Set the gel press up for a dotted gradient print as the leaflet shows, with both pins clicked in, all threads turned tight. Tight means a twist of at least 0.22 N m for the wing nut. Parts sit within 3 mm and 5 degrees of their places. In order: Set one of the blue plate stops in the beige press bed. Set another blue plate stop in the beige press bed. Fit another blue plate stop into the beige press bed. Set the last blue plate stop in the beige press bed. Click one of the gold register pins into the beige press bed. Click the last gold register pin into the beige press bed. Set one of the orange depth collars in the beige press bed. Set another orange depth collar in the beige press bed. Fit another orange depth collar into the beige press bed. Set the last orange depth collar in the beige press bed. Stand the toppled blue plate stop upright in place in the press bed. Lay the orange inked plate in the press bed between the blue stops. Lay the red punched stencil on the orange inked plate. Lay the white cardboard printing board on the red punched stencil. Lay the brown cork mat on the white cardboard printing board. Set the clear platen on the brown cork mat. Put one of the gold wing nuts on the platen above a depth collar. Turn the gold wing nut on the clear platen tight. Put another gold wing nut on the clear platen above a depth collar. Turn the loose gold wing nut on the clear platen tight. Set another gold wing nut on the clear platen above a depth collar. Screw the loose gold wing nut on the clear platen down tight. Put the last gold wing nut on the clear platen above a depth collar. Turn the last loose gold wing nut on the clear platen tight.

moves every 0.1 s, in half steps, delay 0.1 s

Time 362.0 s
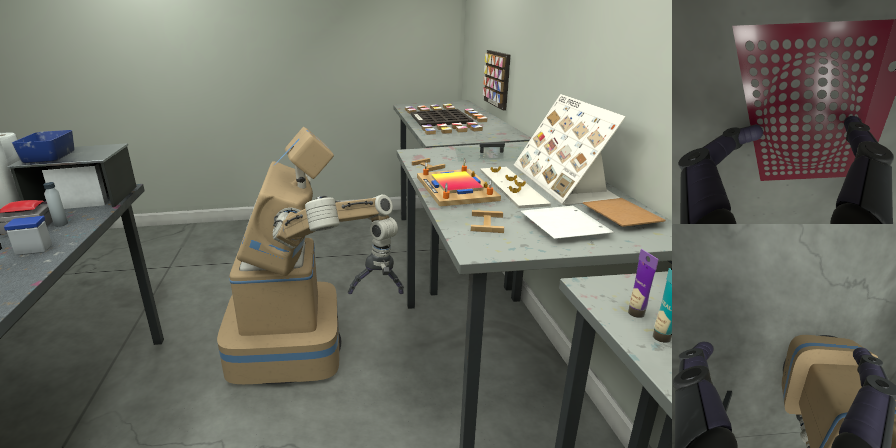C524 R517730604486599500402486488126t500413638i500587638e477649587 L432862813498600501400498499092t500578643i500470631e407742811

hold
L500500500500500500500
hold
Lt500496502
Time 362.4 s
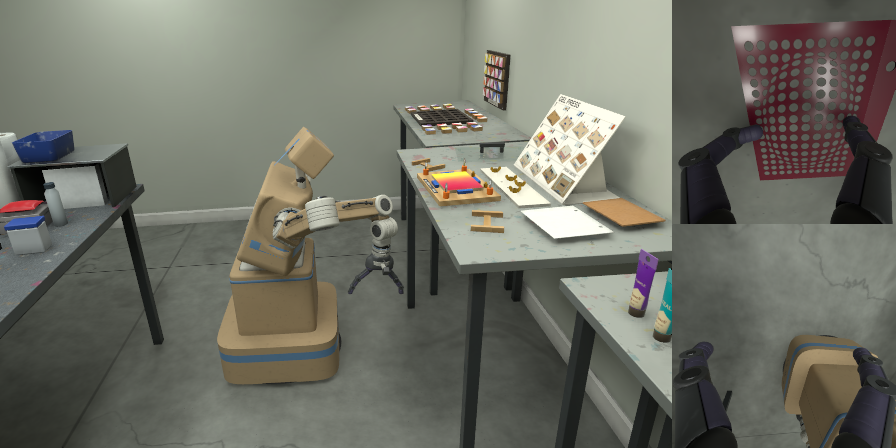C524 R517730604486599500402486488126t500413638i500587638e477649587 L431862813497600501400497499090t500577644i500470631e406742811

Lt500493503
Lt500491503
Lt500490503
L503500500t500491503
hold
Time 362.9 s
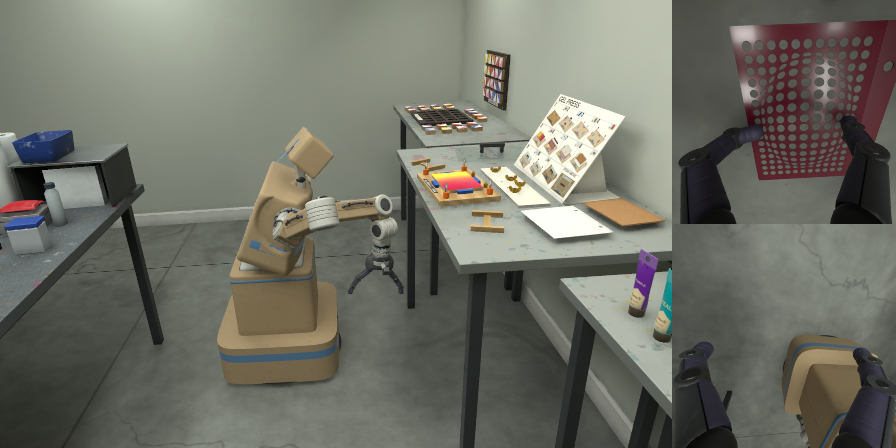C524 R517730604486599500402486488126t500413638i500587638e477649587 L431862813497600501400497499088t500574645i500470631e406741811

hold
hold
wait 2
L494490500498500493500t500481500i500476515
L483480501498500490500t500482500i500470516
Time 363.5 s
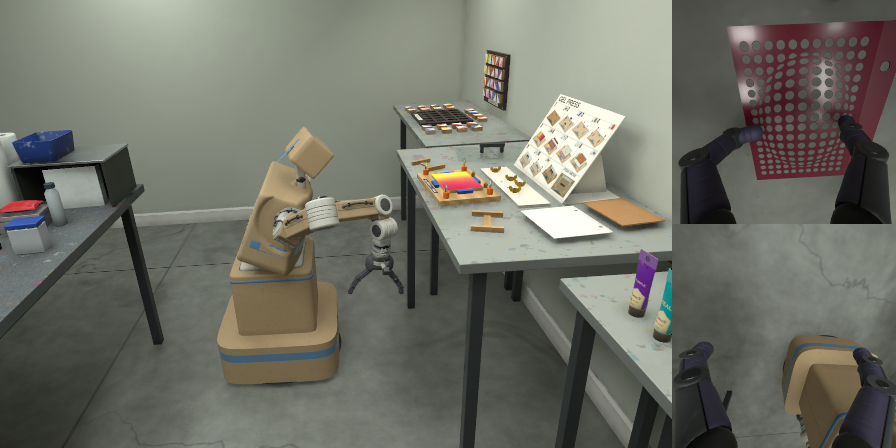C524 R517730604486599500402486488126t500413638i500587638e477649587 L431862813497600501400497499086t500572646i500470631e406741811

L463482501t500484498
L450492501500500494500t500500499
L453498500t500505500
L465498500t500507501
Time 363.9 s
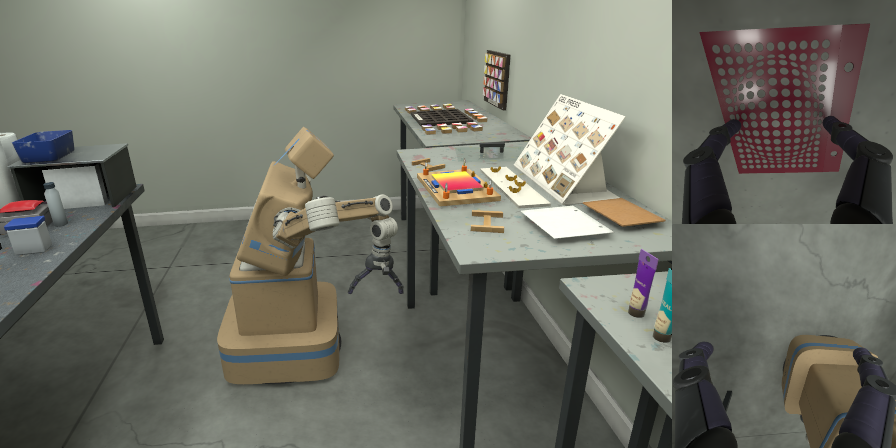C524 R517730604486599500402486488126t500413638i500587638e477649587 L424859813502600500400502499099t500555645i500440647e401737811

L480498501
hold
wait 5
L501498499
hold
